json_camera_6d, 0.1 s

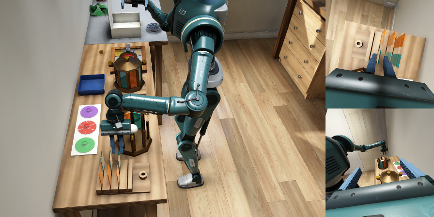R -149 -531 1503, 3 74 -68, -100 -3 -8, 110. L -176 162 1123, 1 94 33, -100 3 -5, 20. Base. Camera 1033, 0 -73 -69
{"right": {"position": [-0.149, -0.531, 1.503], "rotation": [0.081, -0.677, -0.731, -0.996, -0.034, -0.078], "gripper": 0.110}, "left": {"position": [-0.176, 0.162, 1.123], "rotation": [0.058, 0.328, -0.943, -0.998, 0.028, -0.052], "gripper": 0.020}, "base": [0.000, 0.000, 0.000]}

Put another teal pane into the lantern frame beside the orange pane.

{"right": {"position": [-0.149, -0.531, 1.503], "rotation": [0.081, -0.677, -0.731, -0.996, -0.034, -0.078], "gripper": 0.110}, "left": {"position": [-0.176, 0.176, 1.133], "rotation": [0.057, 0.328, -0.943, -0.998, 0.027, -0.051], "gripper": 0.020}, "base": [0.000, 0.000, 0.000]}
